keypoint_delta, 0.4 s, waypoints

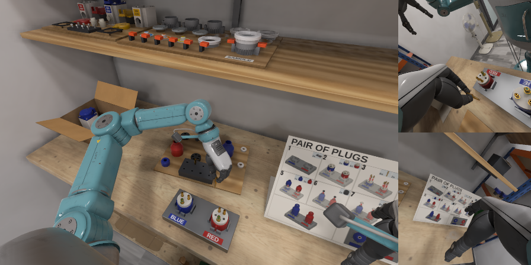R 266 326 122, 1 99 14, 80 -10 60, 96, tips 15 -12 123, 21 106 124, 4 106 125. L 57 506 373, 0 100 1, -67 -1 75, 0, tips 15 -36 124, 17 -55 125, 7 -44 64. Base. Camera 668, 0 65 76, 100 0 0

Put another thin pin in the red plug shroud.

R500500500 L524502408498500496502500501t501491497i501509496m500500500 B500500500
